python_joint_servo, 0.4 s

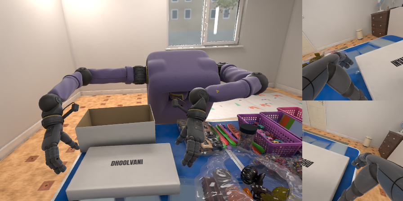R joints 138 71 -119 76 120 -42 6, 717 -480 67, 3 42 -91, 100 -10 -1, 83, tips 17 -11 104, 26 92 107, 7 92 107. L joints 119 5 -93 81 54 -63 100, 717 -102 65, 3 -42 -91, -100 -9 1, 83, tips 17 11 104, 26 -92 107, 7 -92 107. Torso joints 9. Camera 1147 -211 409, -94 2 -34, 4 100 -4
right.servo_j([2.405, 1.239, -2.082, 1.321, 2.100, -0.740, 0.096])
right.gripper.move(0.083)
right.move_thumb(0.017, -0.011, 0.104)
right.move_index(0.026, 0.092, 0.107)
right.move_middle(0.007, 0.092, 0.107)
left.servo_j([2.071, 0.082, -1.625, 1.416, 0.935, -1.098, 1.752])
left.gripper.move(0.083)
left.move_thumb(0.017, 0.011, 0.104)
left.move_index(0.026, -0.092, 0.107)
left.move_middle(0.007, -0.092, 0.107)
torso.move(0.009)

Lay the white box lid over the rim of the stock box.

right.servo_j([2.407, 1.240, -2.082, 1.328, 2.096, -0.741, 0.102])
right.move_thumb(0.017, -0.010, 0.105)
right.move_index(0.026, 0.091, 0.107)
right.move_middle(0.007, 0.091, 0.107)
left.servo_j([2.073, 0.086, -1.624, 1.421, 0.936, -1.101, 1.753])
